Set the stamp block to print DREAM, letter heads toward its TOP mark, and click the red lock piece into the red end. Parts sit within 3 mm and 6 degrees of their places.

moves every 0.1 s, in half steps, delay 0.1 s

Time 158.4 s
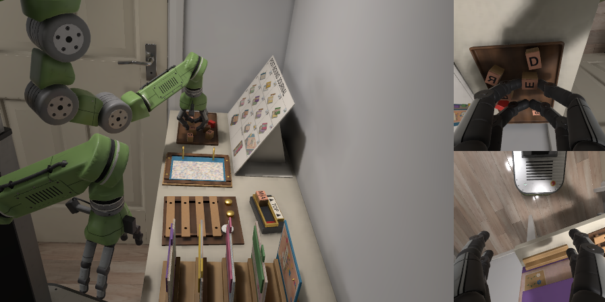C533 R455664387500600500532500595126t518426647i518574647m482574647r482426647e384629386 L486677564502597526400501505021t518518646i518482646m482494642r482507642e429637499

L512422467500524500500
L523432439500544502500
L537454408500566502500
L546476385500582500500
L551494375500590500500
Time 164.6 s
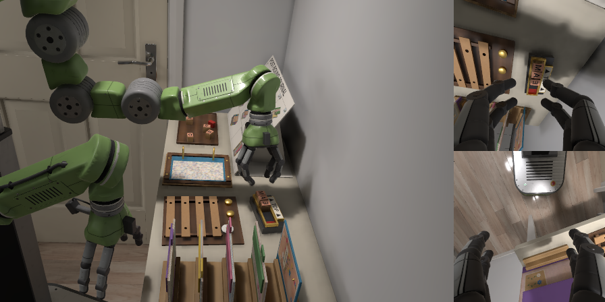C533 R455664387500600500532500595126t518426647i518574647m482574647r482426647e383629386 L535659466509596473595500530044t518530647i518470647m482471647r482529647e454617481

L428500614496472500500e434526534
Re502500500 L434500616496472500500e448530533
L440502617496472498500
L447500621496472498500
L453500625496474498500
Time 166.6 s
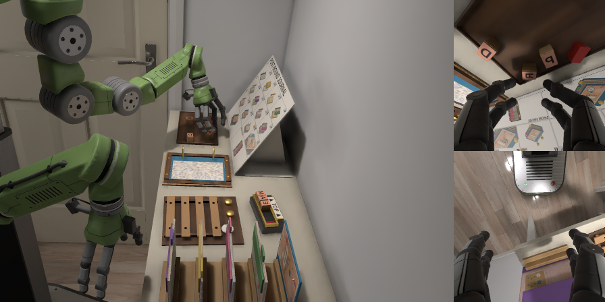C533 R455664387500600500532500595126t518426647i518574647m482574647r482426647e384629386 L505674557536591478553500585044t518530647i518470647m482470647r482529647e434630512

hold
hold
hold
hold
hold
L498498498
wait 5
L496514498t500494500i500506500m500506500r500494500
L496528498t500489500i500512500m500511500r500488500
L496528498t500488500i500513500m500512500r500488500
L496516500t500498499i500503499m500503499r500497499
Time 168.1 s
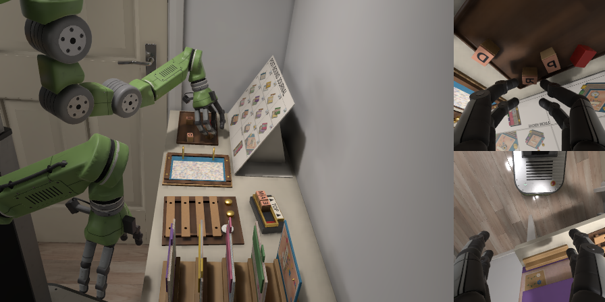C533 R455664387500600500532500595126t518426647i518574647m482574647r482426647e384629386 L505678556536591478553500585030t518522647i518477647m482477647r482523647e434631511

Lt500494498i500509497m500508497r500492497
Lt500490496i500514494m500513495r500487495
Lt500487496i500518494m500516495r500484494
Lr500488496
hold
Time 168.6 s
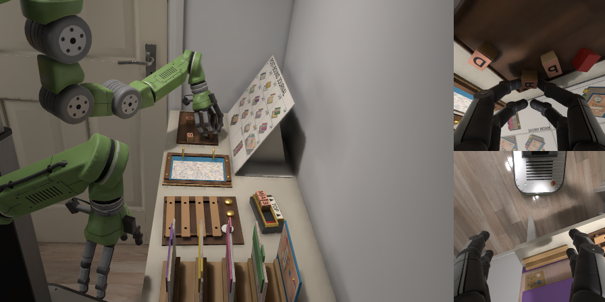C533 R455664387500600500532500595126t518426647i518574647m482574647r482426647e384629386 L505679557536591478553500585021t518518646i518481646m482492642r482507642e434632511

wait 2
L498482498
L498462498e502478504
L498438498
L500424492500496500500
L506422468498482500500
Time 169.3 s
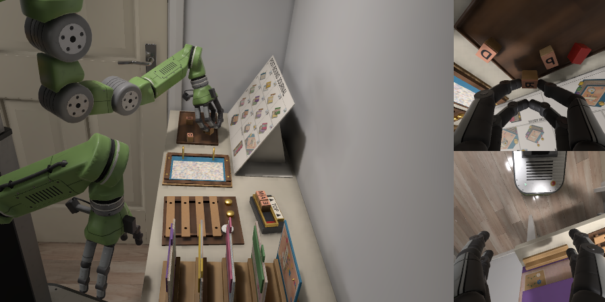C533 R455664387500600500532500595126t518426647i518574647m482574647r482426647e383629386 L505671556536591478552500585021t518518646i518482646m482493642r482506642e434628511

L513430439498464500500
L519454411500446500500
L524476393500436500500
L526492382498430500500
L528498382498428500500
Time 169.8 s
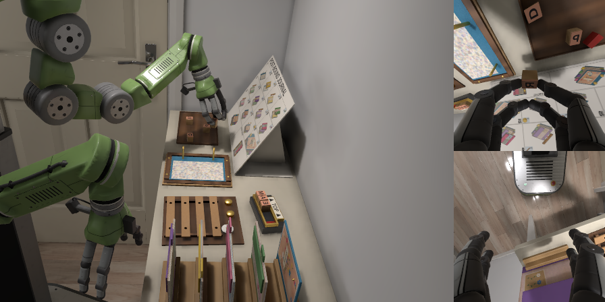C533 R455664387500600500532500595126t518426647i518574647m482574647r482426647e384629386 L509659540541591492520499598021t518518646i518482646m482493642r482506642e429632498

L530500386498428500500
L534498388498426500500
L536498388498426500500
L538498388498428498500
L540500388498428500500
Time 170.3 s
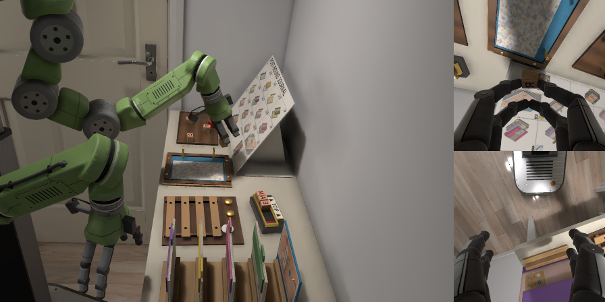C533 R455664387500600500532500595126t518426647i518574647m482574647r482426647e384629386 L517659512538591518457499590021t518518646i518482646m482493642r482506642e427637485

L542498390498428500500
L546496391500428500500
L548498391500428500500
L550498391498428498500
L552500393498428498500
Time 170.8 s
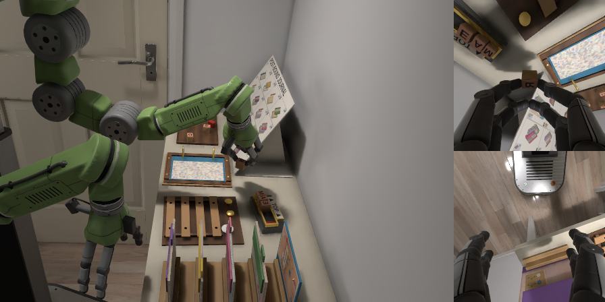C533 R455664387500600500532500595126t518426647i518574647m482574647r482426647e383629386 L528659484519591537412499547021t518518646i518482646m482493642r482506642e446630473

L551506399500432498500
L547516409500438498500
L538528428498450498500
L527532448498464498500
L514530471498478498500
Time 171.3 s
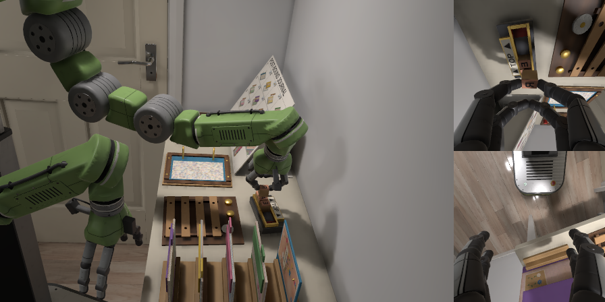C533 R455664387500600500532500595126t518426647i518574647m482574647r482426647e383629386 L540662459496590543400499491021t518518646i518482646m482493642r482506642e471617458

L505522486498490498500
L500512498
hold
hold
hold
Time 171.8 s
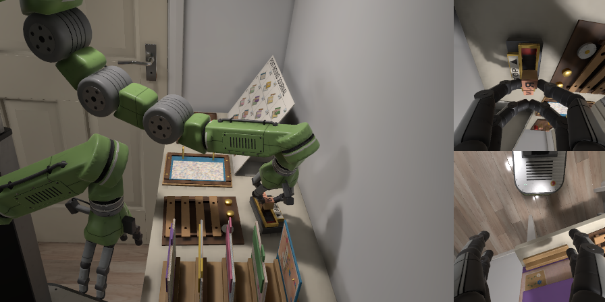C533 R455664387500600500532500595126t518426647i518574647m482574647r482426647e383629386 L542667455492591542402500481021t518518646i518482646m482493642r482506642e475616456

hold
hold
L498498500
hold
hold
hold
hold
L498498502
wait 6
L496500502500498500500
L496500504
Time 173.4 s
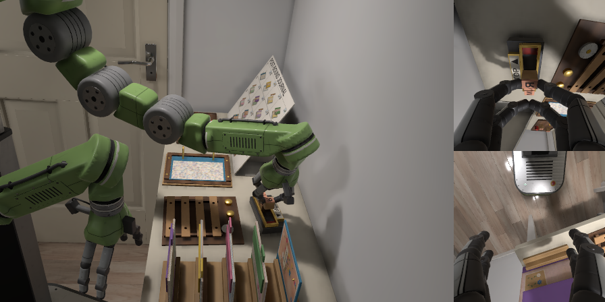C533 R455664387500600500532500595126t518426647i518574647m482574647r482426647e383629386 L543667455492591541402500481021t518518646i518482646m482493642r482506642e475616456

L496504504
L496506502
L496510502
L496510500
L498510500
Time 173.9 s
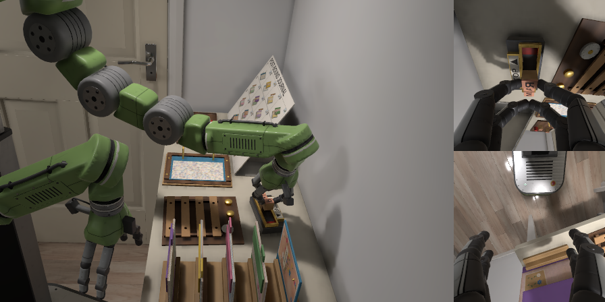C533 R455664387500600500532500595126t518426647i518574647m482574647r482426647e383629386 L543670456491591541402499480021t518518646i518482646m482493642r482506642e475617456

L498510500
L496510502
L496510500
L498510500
L498510500
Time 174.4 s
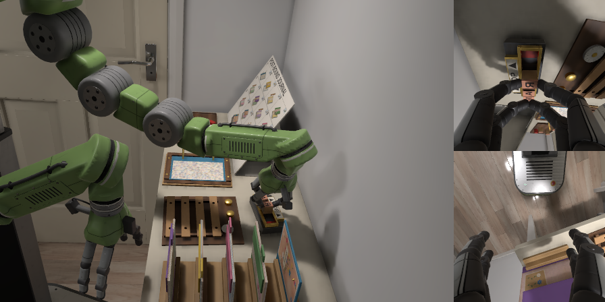C533 R455664387500600500532500595126t518426647i518574647m482574647r482426647e383629386 L543673456491591541402500480021t518518646i518482646m482493642r482506642e475618456

L496510500
L498510500
hold
hold
L496500502
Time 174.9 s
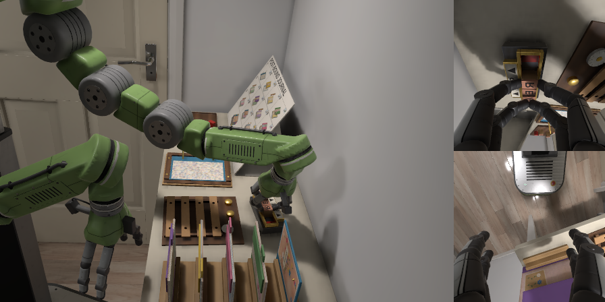C533 R455664387500600500532500595126t518426647i518574647m482574647r482426647e383629386 L543675456491591541402500480021t518518646i518482646m482493642r482506642e475619456

hold
Lt500490496i500514495m500503499r500497499
Lt500496499i500506499m500501500r500499500
L498498500t500501500i500499500m500499500r500501500
Lm500499500r500501500
Lt500502500i500498500m500498500r500502500
L496498502t500502500i500498500m500498500r500503500
L496496502t500505500i500496500m500494501r500506501
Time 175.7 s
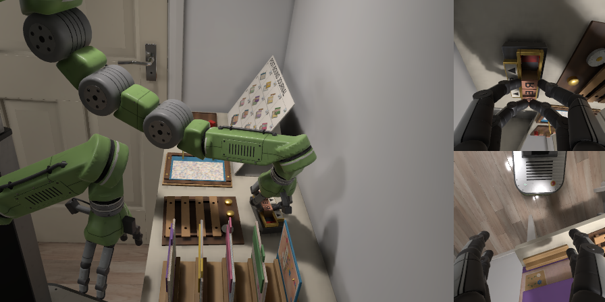C533 R455664387500600500532500595126t518426647i518574647m482574647r482426647e383629386 L543675456491591541402500480025t518520646i518479647m482491643r482508642e475619456

L498484500t500510500i500490500m500484503r500517503
L498468500t500508500i500492500m500483503r500518503
L494448504498502500500m500485503r500515503
L491436513498506500500r500509502
L478438539494520498500m500495501
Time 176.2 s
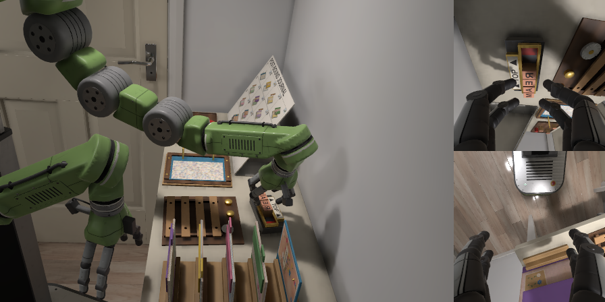C533 R455664387500600500532500595126t518426647i518574647m482574647r482426647e383629386 L542666457492591540402500482044t518530646i518470647m482473646r482527646e474617457

L462452568490538499500
L445472597486554501500r500502500
L438486612484566503500r500501500
L434498620482570505500
L436502620482572507500
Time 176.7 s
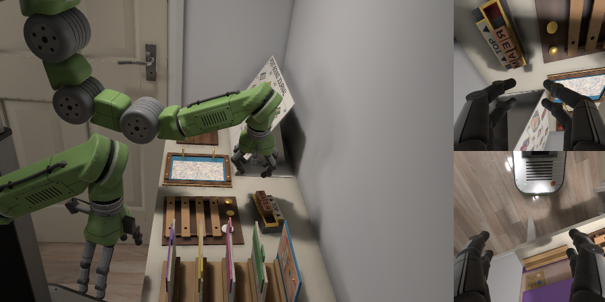C533 R455664387500600500532500595126t518426647i518574647m482574647r482426647e383629386 L532659477508595530403501524044t518530646i518470647m482471647r482530647e458625469

L438504618485572511500
L438504616485572513500
L436504614487572515500
L436504614489572515500
L436504610491568517500
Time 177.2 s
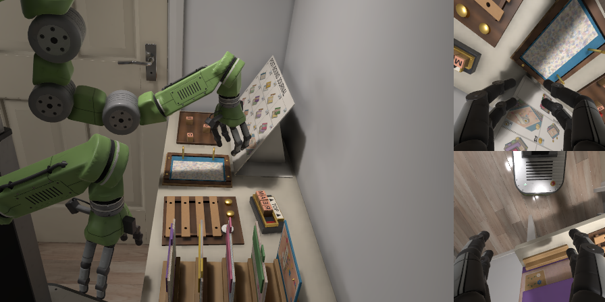C533 R455664387500600500532500595126t518426647i518574647m482574647r482426647e383629386 L516660506511599509436501577044t518530646i518470647m482471647r482530647e441629485

L434502610493564516500
L434506608495554514500
L432512610497542510500
L434526606500526508500
L435540602502514504500
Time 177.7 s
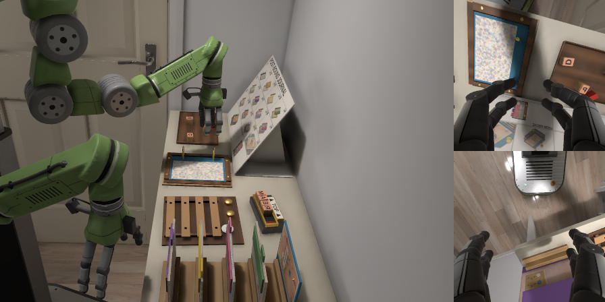C533 R455664387500600500532500595126t518426647i518574647m482574647r482426647e383629386 L498663536501600499479501598044t518530646i518470647m482471647r482530647e435622497

L446552583502506502500
L457554564
L474546539
R498500498 L485534521
L492518506
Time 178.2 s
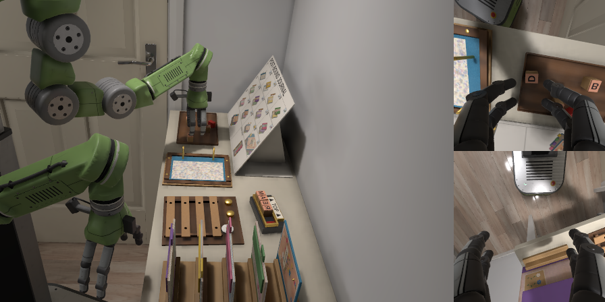C533 R455664387500600500532500595126t518426647i518574647m482574647r482426647e384629386 L489675551500600499482501598044t518530646i518470647m482471647r482530647e432627501

hold
hold
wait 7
L498498498
hold
hold
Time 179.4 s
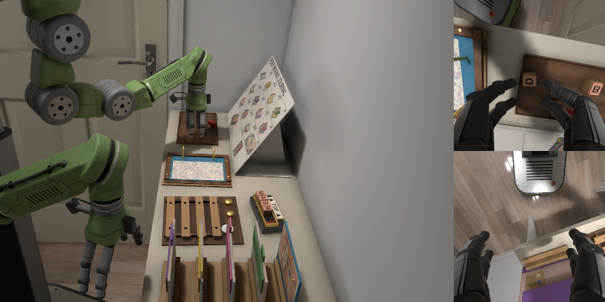C533 R455664387500600500532500595126t518426647i518574647m482574647r482426647e384629386 L488677551500600500482500598044t518530646i518470647m482471647r482530647e432628501

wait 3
L500512498500504500500t500495500i500506500m500505500r500495500
L502524498500506500500t500489500i500511500m500511500r500489500
L500524498t500489500i500512500m500512500r500488500
L498512500502502500500t500495500i500505500m500505500r500495500
Lt500496499i500507498m500507498r500493498
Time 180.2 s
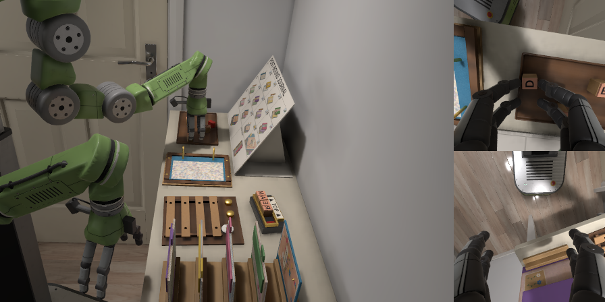C533 R455664387500600500532500595126t518426647i518574647m482574647r482426647e384629386 L489681551500600500485500599024t518520646i518480647m482480647r482520647e432630501

Lt500492497i500512495m500511496r500489496
Lt500489496i500517494m500516494r500484494
Lt500489496
Lt500488496i500516495
Lm500504499r500496499
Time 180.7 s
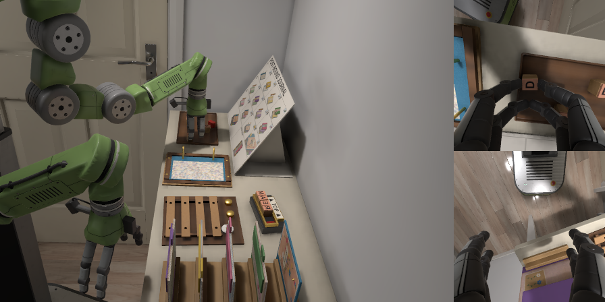C533 R455664387500600500532500595126t518426647i518574647m482574647r482426647e384629386 L489681551500600500485500599021t518519646i518482646m482494642r482507642e432630501

hold
Li500517494
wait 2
L498482498
L498462498
L500438498
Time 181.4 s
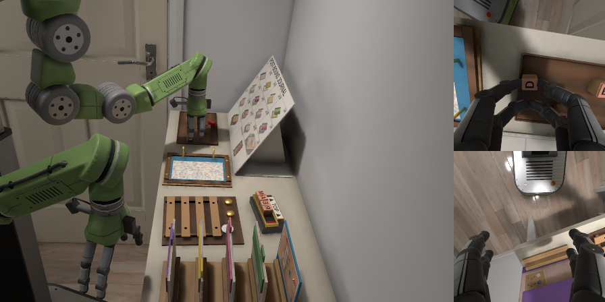C533 R455664387500600500532500595126t518426647i518574647m482574647r482426647e384629386 L489680551500600500485500599021t518518646i518482646m482494642r482506642e432630501

L502424492500504500500
L512422467500512500500
L525432437498524500500
L539456406498534502500e510486471
L550476385500544500500e512500465
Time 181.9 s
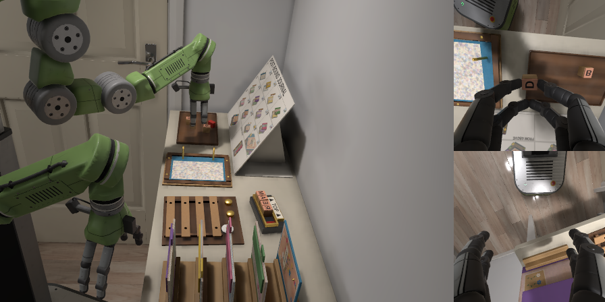C533 R455664387500600500532500595126t518426647i518574647m482574647r482426647e384629386 L492663545500600500493500600021t518518646i518482646m482494642r482506642e433621499

L555494375500548500500
L555496375500548500500
L555500377498546500500
L555498379498548500500
L557498379498548498500
